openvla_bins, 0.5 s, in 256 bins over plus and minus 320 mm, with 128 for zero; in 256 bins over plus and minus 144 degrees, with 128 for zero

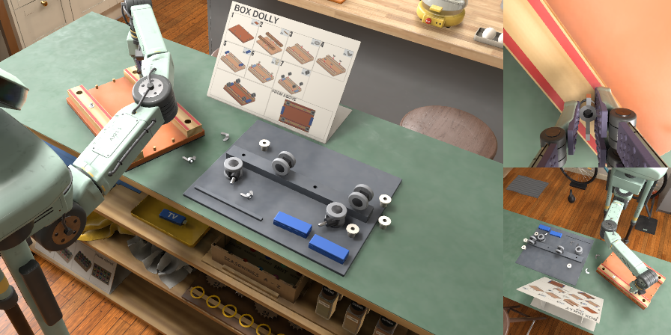R -320 -277 1631, -3 72 69, -100 0 -4, 13. Base. Camera 1894, 2 -72 -69

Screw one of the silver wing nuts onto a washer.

128 128 128 127 156 155 0 128 128 128
